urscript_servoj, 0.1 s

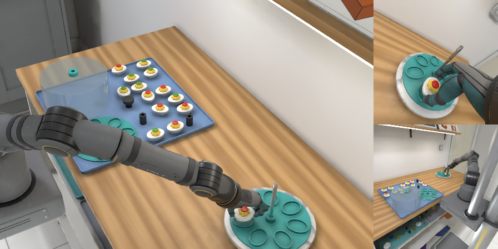R joints 62 58 32 69 -3 27 -22, 552 -341 59, 9 19 -98, 92 -39 1, 44, tips 13 10 105, 20 67 106, 6 67 105. Torso joints 588. Base. Camera 30 -991 1021, 37 67 -64, 88 -48 0
servoj([1.0792, 1.0106, 0.5606, 1.2066, -0.0501, 0.4671, -0.3799])
rq_move(116)
set_thumb([0.013, 0.010, 0.105])
set_index([0.020, 0.067, 0.106])
set_middle([0.006, 0.067, 0.105])
set_torso([0.588])
set_base([0.000, 0.000, 0.0000])

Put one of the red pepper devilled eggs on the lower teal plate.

servoj([1.0658, 1.0093, 0.5461, 1.2036, -0.0549, 0.4654, -0.3667])
rq_move(161)
set_thumb([0.013, 0.013, 0.105])
set_index([0.019, 0.065, 0.106])
set_middle([0.006, 0.066, 0.105])
set_base([0.000, 0.000, 0.0004])
